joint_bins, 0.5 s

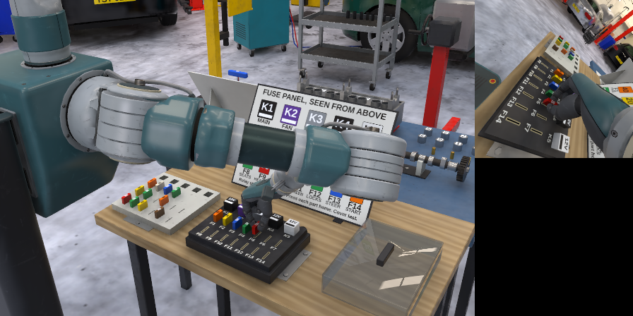R joints 70 60 -103 105 109 -37 -64, 419 -130 926, 1 4 -100, 2 100 4, 0, tips 15 38 124, 16 57 125, 7 45 63, -10 42 56, -22 42 51. Torso joints 833. Base. Camera -364 -674 1610, 70 53 -47, 59 -81 -4

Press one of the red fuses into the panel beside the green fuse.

125 127 129 125 129 129 125 0 130 148 116 132 109 114 128 128 129 128 129 128 128 128 128 128 128 128 128
